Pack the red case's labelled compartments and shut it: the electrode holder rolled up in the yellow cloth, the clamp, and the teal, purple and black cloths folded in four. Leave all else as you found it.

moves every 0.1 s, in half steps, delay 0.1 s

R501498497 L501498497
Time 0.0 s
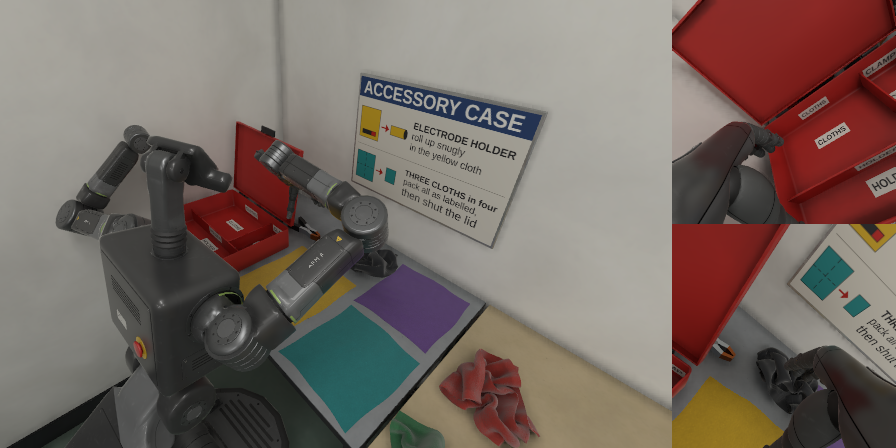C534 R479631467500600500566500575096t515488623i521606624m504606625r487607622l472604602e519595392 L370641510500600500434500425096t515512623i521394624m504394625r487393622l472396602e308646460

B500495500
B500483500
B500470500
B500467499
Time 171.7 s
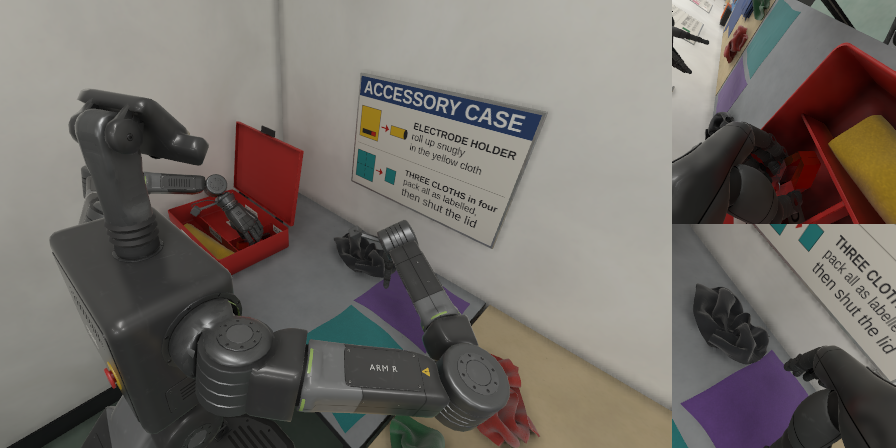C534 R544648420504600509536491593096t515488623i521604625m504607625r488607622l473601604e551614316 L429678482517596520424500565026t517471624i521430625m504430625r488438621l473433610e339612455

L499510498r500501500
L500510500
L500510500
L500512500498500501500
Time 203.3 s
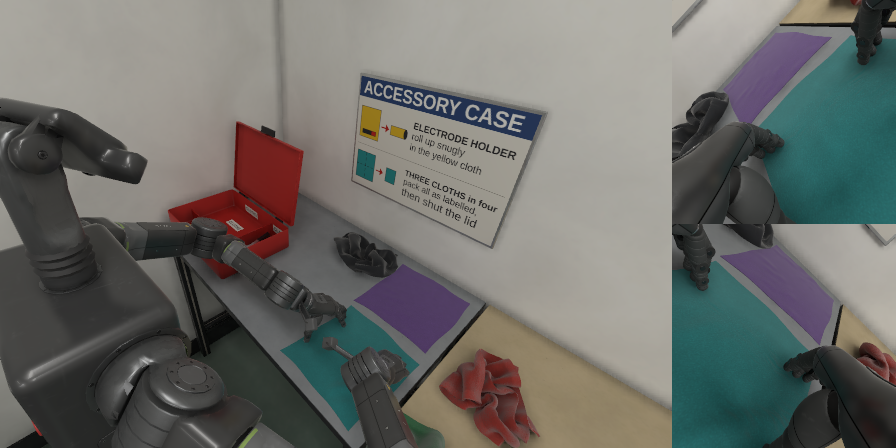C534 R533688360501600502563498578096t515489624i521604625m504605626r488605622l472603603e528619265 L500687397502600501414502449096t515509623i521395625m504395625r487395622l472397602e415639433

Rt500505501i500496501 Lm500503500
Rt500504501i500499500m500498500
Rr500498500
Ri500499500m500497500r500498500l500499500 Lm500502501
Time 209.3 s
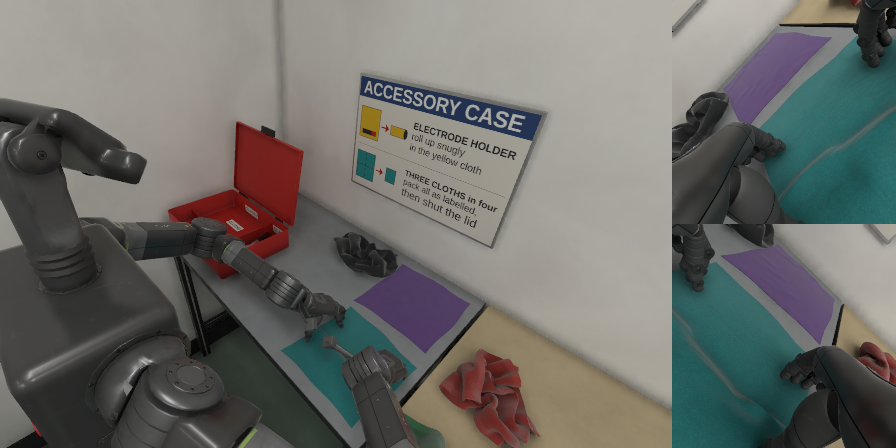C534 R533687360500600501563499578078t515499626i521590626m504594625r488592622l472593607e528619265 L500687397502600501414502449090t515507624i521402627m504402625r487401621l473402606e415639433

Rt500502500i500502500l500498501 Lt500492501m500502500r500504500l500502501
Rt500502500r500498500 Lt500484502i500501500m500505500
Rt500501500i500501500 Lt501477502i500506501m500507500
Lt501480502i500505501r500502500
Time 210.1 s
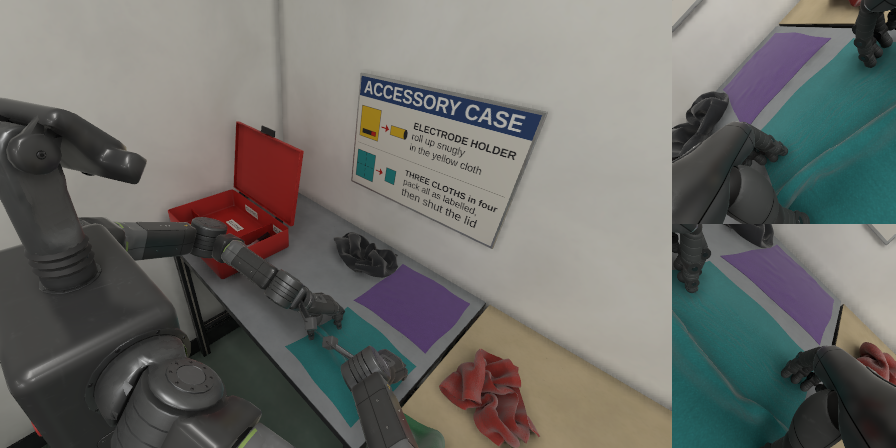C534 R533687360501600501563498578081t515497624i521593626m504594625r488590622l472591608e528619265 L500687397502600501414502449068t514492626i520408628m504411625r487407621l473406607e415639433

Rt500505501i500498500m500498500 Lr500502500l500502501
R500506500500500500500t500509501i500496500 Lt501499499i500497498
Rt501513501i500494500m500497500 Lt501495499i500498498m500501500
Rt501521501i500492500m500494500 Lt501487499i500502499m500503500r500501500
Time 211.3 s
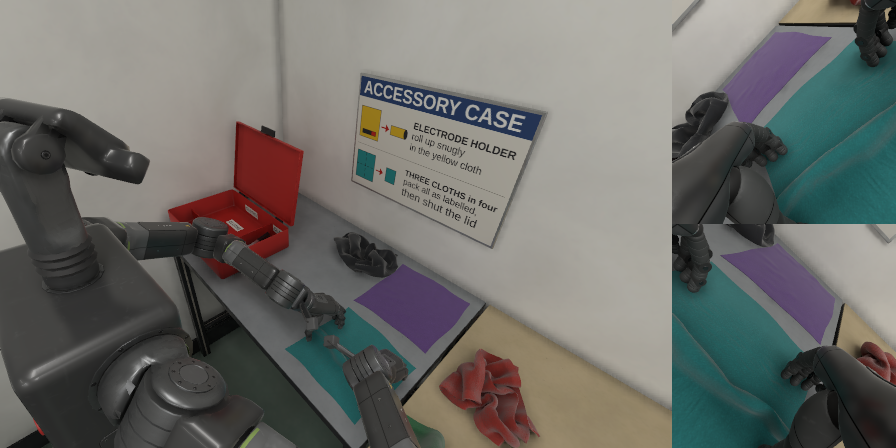C534 R533687360500600501563499578078t515498623i521591626m504591625r487592622l472592608e528619265 L500687397502600501414502449080t516504624i521409625m504409625r488408621l472407608e415639433

Lt499494501
Lt500496500
R498498501 Lt500497500
Lt500497500
hold
Ri500501500m500501500r500501500l499505498 Lt500499500i500499500m500499500r500499500l500499500
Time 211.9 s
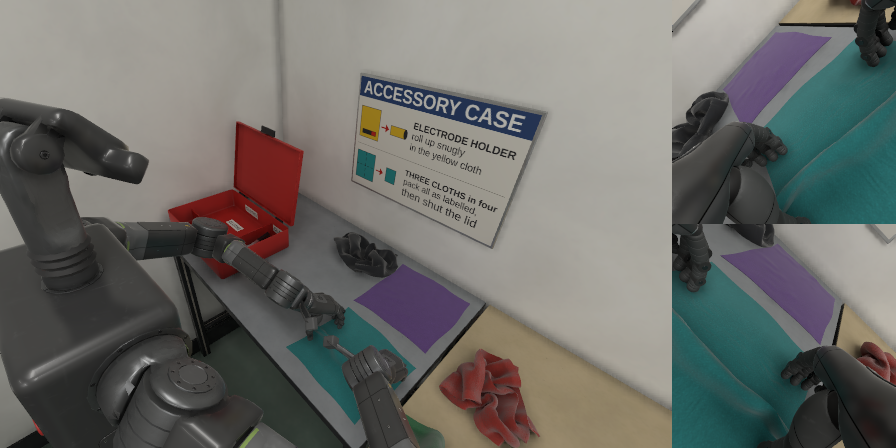C534 R533687360500600501563499578075t515502624i521592626m504591625r487592622l473590609e528619265 L500687397502600501414502449074t515498624i521408625m504408625r487408621l473407608e415639433

R498500501 L498500501
R498502501 L498502501
R497504499 L498504501
R497506499 L498506501
hold
Ri500501500m500499501r500499500l500502499 Lt500498500i500501500m500501500r500501500l500501500
Rt500501500m500499500r500496500l500501500 Lt500495500i500502500r500506500l500504501
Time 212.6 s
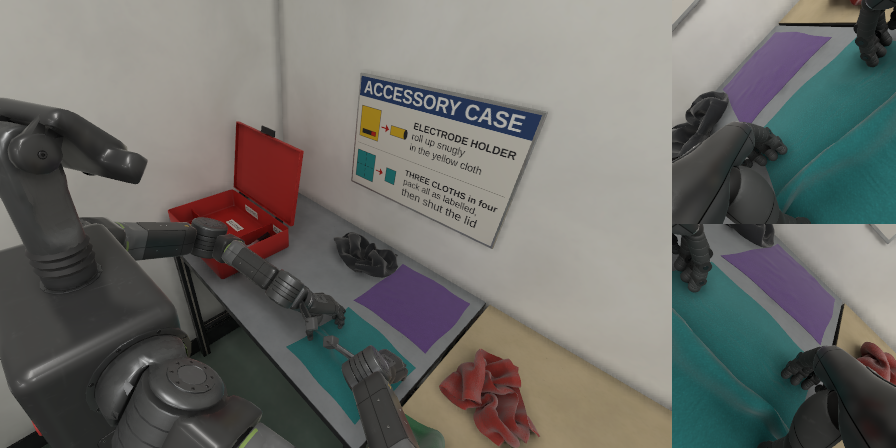C534 R533687360500600501563499578075t515502624i521592626m504592625r487593622l473590609e528619265 L500687397501600501414502449075t515498624i521408625m504408625r487408621l473407608e415639433

R498504501t501510500i500497500m500497500r500495500l500499500 Lt500490500i500504500m500503500
Rt501518500i500492500m500495500 L498504501t501483500i499507500m500505500r500505500l499501500
Rt501523499i500490500m500494500r500497500 L498504501500500500500t501476499i499511500m500507500r500503500l499499499
Rt501521499i500490500m500493500r500496500l500497500 Lt502478499i500510500m500508500r500504500l499500499
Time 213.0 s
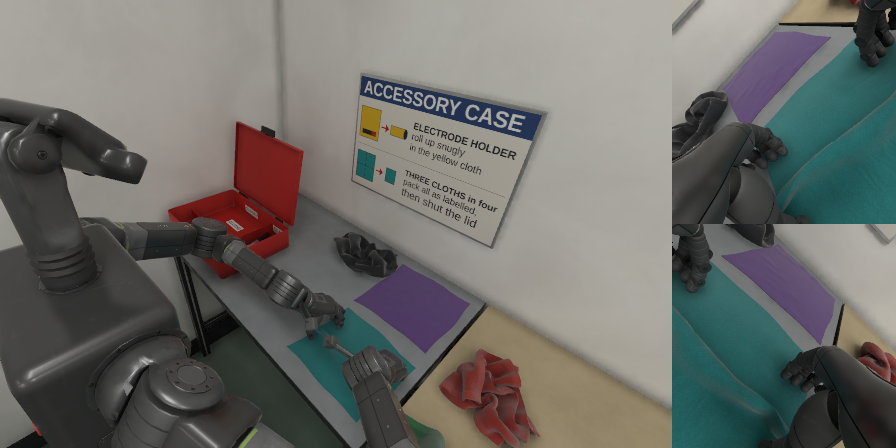C534 R533687360500600501563499578064t515508625i521587626m504588625r487588622l473589609e528619265 L500687397501600501414501449063t514491624i521414625m504411625r488414621l473415610e415639433

Rt501518497i500491499m500492499r500493500l500493500 Li500508500m500508500r500507500l499503499
Rt501511498i500492499m500491499r500490500l500490500 Lt500494499i500507499m500508500r500509500l499506498
Rt500504499m500492500r500490500l499491500 Lt499500500m500506500r500509500l500510498
Rt500498501i500496500m500496501r500495500l499496500 Lt499503501i500504500r500505500l500503499
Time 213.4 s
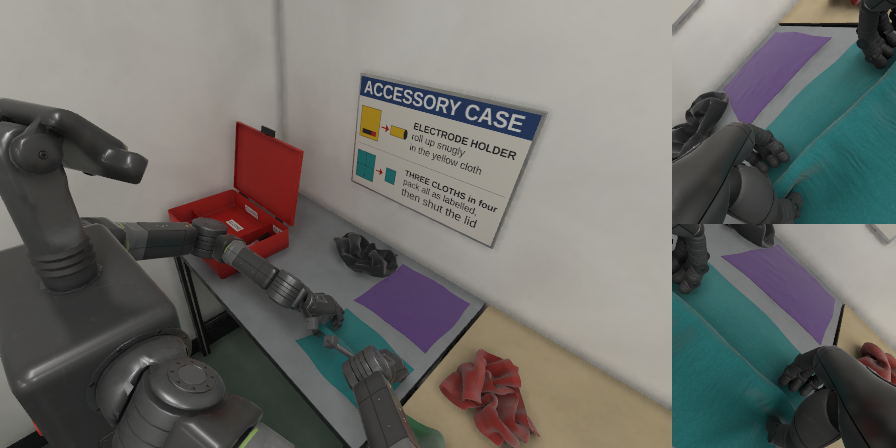C534 R533687361500600501563499578036t516528622i521579625m504578624r487579622l473580609e528619265 L500687398502600501414502449036t516473623i521423625m504421625r488422622l473422610e415639433

Rt500493502i500498500m500499501r500499500 Lt499506501i500500501r500501500l500499500
Rt499488502i500501501m500503501r500504500l500504500 Lt499512501i500496500m500499500r500495500l500493500
Rt499491501i500499500m500500501r500501500l500501500 Lt499509501i500499500m500502500r500498500l500498500
Rt499489501i501500500m500501500r500501500l501502500 L496504500499500503500t500510501i500498500m500500501r500498500l500498500
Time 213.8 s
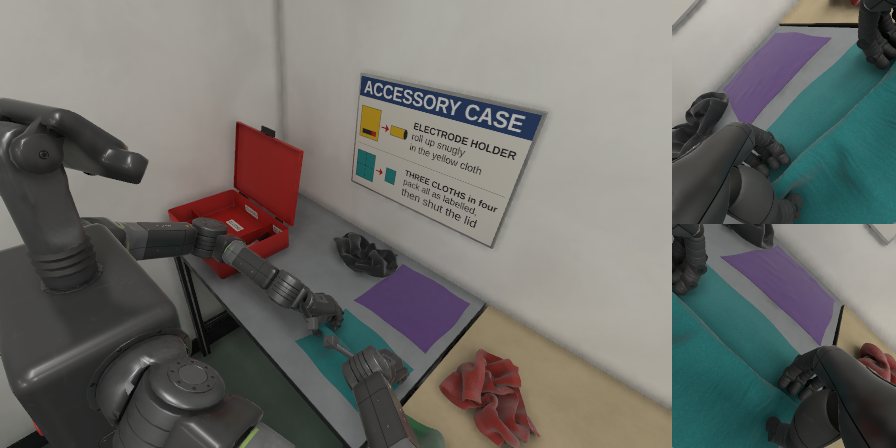C534 R533687361500600502563499578039t515524624i521578626m504577625r487578622l472579609e528619265 L500687397502600501414502449040t515478623i521424625m504422625r488423622l473421609e415639433

Rt500493501i500498500m500499500r500498500l501498500 Lt500506501r500501500l500501500
Rt500494501m500498500 L497506499t500500501i500501500r500505500l500504500
Rt500494501l500498500 Lt501492500i500503500m500501500l500505500
Ri500499500 L496506500t501487498i500505499m500503499
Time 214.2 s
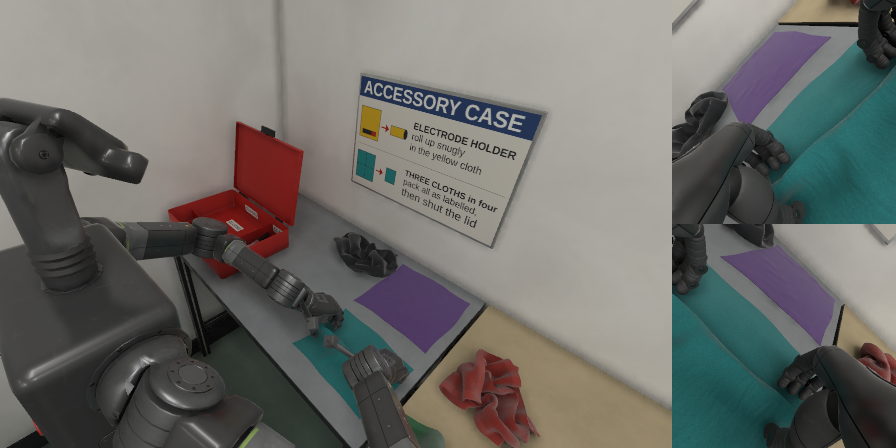C534 R533687361500600501563499578042t515520624i521576626m504576625r487577622l473578609e528619265 L500687397501600501414501449044t515482624i521423625m504423625r488424622l473422609e415639433

Rt500496501i500498500m500499500r500499500l500499500 Lt501485497i500506499r500502500
Rt500503500i500497500m500499500r500494500l500495500 L498504501t502484496i500507499m500505499r500502500l500502500
Rt501511498i500493499m500497499r500493500l500494500 L498502501t501491498r500503500l500503500
Rt502519496i500490498m500494499l500494500 Lt500499500i500503500r500503500l500503500
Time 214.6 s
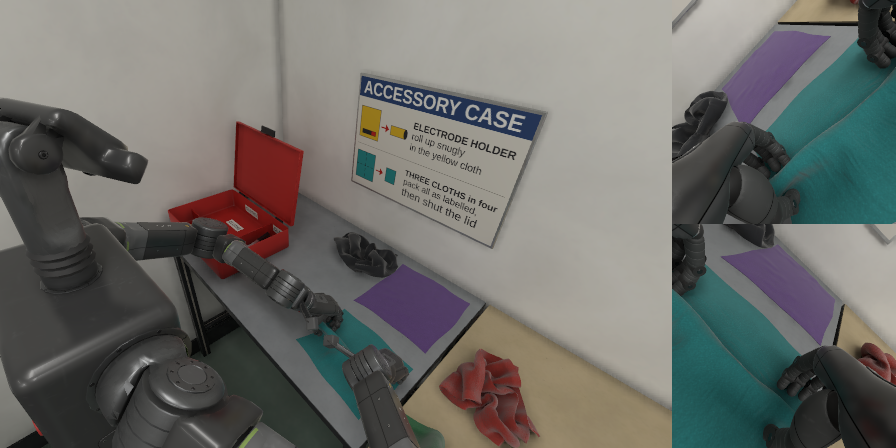C534 R533687361500600501563499578041t515519624i521574626m504575625r487574622l473576609e528619265 L500687397501600501414501449025t516468622i521429624m504426624r488428622l473426609e415639433

Rt501516497i500492498r500497500 L497504499t499504502r500503500l500503500
Rt500507499i500496499r500497500l500497500 Lt499506502i500500501m500501501r500503500l500503500
Rt499498501i500499500m500498500r500496500l500496500 Lt499505502i500499501
R498504497t500495502i500501501r500496500l500496500 L496506500t500504501
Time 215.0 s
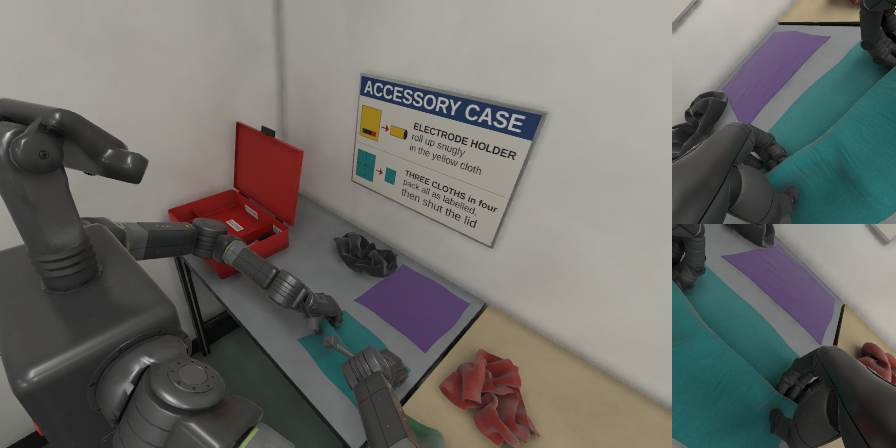C534 R533688361500600501563499578018t516534622i521566624m504570624r487568622l473570609e528619265 L500687397501600501414501449023t516468623i521431624m504428624r488432622l472430609e415639433

Rt500495502r500497500l500497500 Lr500501500l500502500
Rt500495502m500499501r500498500l500498500 L496504500m500501500r500501500
R499506498m500499501r500498500l500498500 Lr500501500
Rt499494501r501500500l500500501 L498506501t500503501l500499500
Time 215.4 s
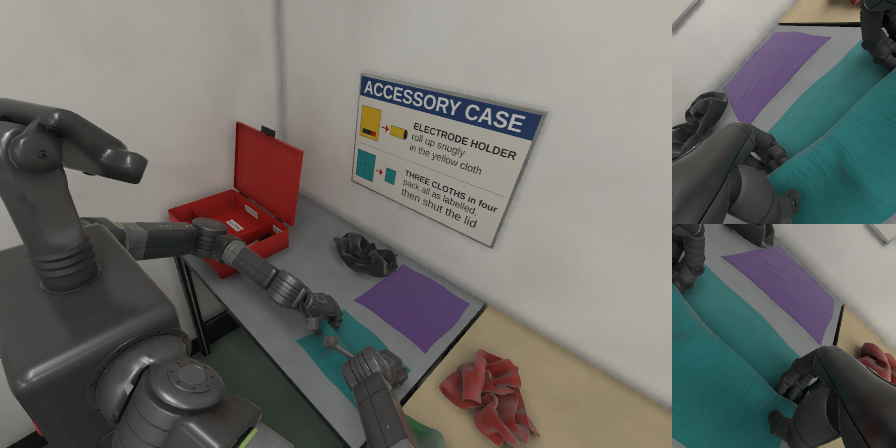C534 R533687361500600502563499578020t516532623i521566625m504568625r487564622l472565609e528619265 L500687397501600501414501449026t515471623i521431625m504428625r488434621l472432609e415639433

Rt499493501i500503500m500501500r500504500l500504500 Lt500504501i500498500r500497500l500497500
R496506498t499491501i500504500m500503500r500508500l500508500 Lt500506501r500495500l500495500
Rt499491502i500504501 L496504500t500507501r500495500l500495500
Rt499490502i500504501m500503501 L496504500t500508501i500498501
Rt499492502i500502501m500501501r500499500l500499500 Lt500505501m500500501r500501500l500501500
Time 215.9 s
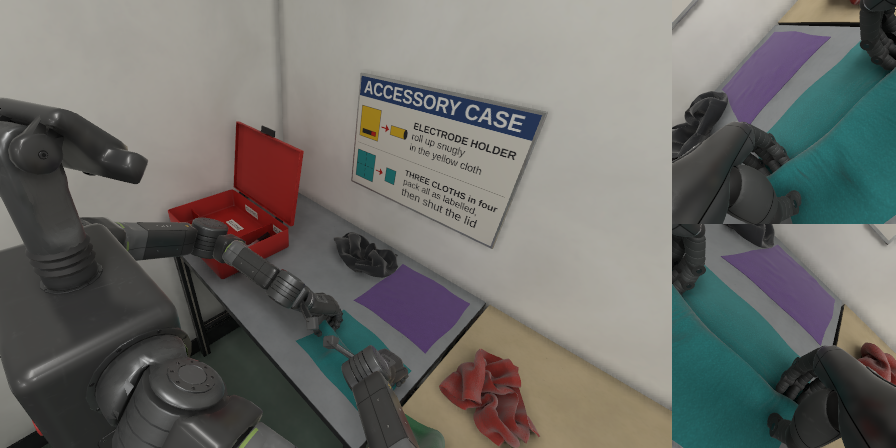C534 R533687361500600501563499578025t515529623i521569625m504570625r488571622l472573609e528619265 L500687397501600501414501449028t515473624i521430625m504429625r488429622l472427609e415639433

R498506497t500494501i500500501m500499500r500499500 Lt500500501r500504500l500505500
R498506497t500494501i500499500r500499500l500499500 Lt500493499i500501500m500501500r500505500
Rt500493501m500498500 Lt501488498i500505499m500503499
R498504497t500496501i500497500m500499500r500499500l500499500 Lr500502500l500502500
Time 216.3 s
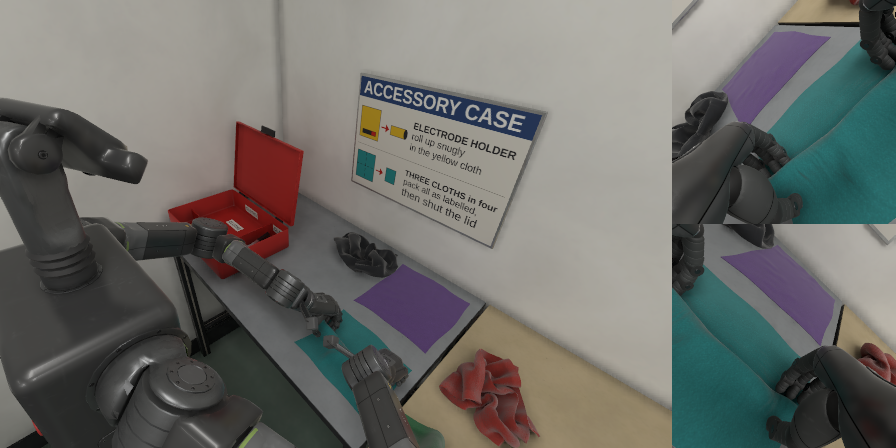C534 R533687361500600502563499578028t515527624i521570626m504570625r488570622l472571609e528619265 L500687397501600501414501449030t515474624i521430625m504429625r488432622l472431609e415639433

Rt500499500r500495500l500495500 L498504501t501487496i500508498m500505499r500502500
R498506497t500508499i500494499m500499500r500494500 Lt500492497r500502500l500502500
R496506498t501516496i500490497m500496499l500495500 Lt500496499r500502500l500502500
Rt501517496i500490497 L497504499t500503501i500501500r500502500l500502500
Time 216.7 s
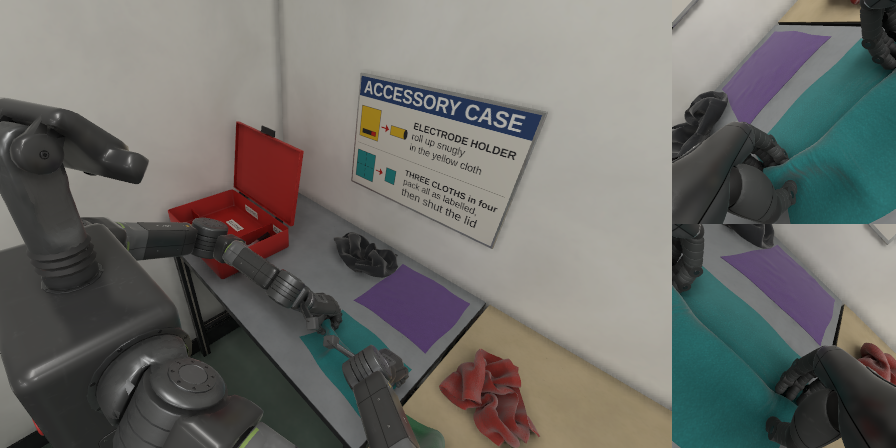C534 R533687361500600502563499578027t515527624i521568626m504569625r488566622l472568609e528619265 L500687398501600501414501449009t516459621i521436624m504433624r488435621l472433609e415639433

Rt501511497m500496499r500498500l501497500 Lt499506502i500498501
Rt500501500i500499500r500498500 Lt499507502i500497501m500500501l501501500
Rt499495502i500502501m500498500r500497500l500498500 L496504500t499506502i500496501
Rt499493503m500500501 Lm500499501
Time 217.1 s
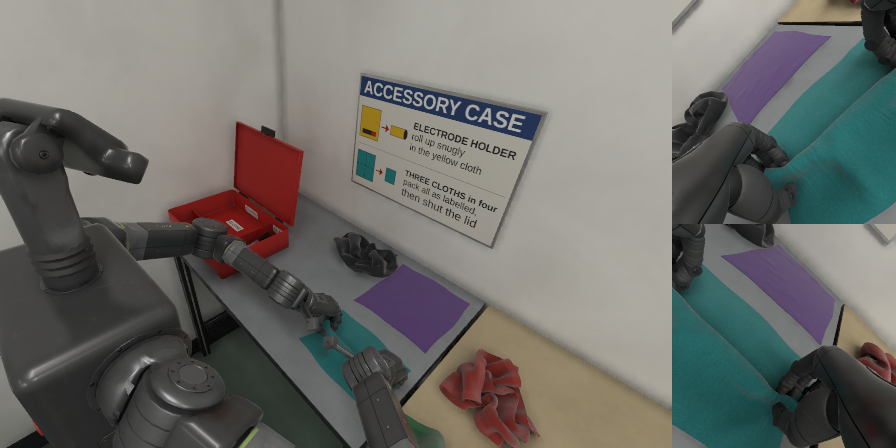C534 R533688361500600501563499578006t516541621i521559623m504565624r488562622l473564609e528619265 L500687397501600501414501449014t515464622i521438624m504434624r488437621l472435609e415639433

R499504498t499493502i500502501m500500501r500498500l500498500 Lt500504501i500496501l500501500
R499506498i500502501
Rt500495501m500500501r500499500 Lt500504501
Ri500502501r500499500l500499500
Rt500495502r500501500l500501500 Lt500499500i500500501m500501500
R498506497t500494502i500503501r500503500l500503500 Lt501494499i500502500m500502500
Rt500494502i500504501r500505500l500505500 Lt501491498i500504500m500503500
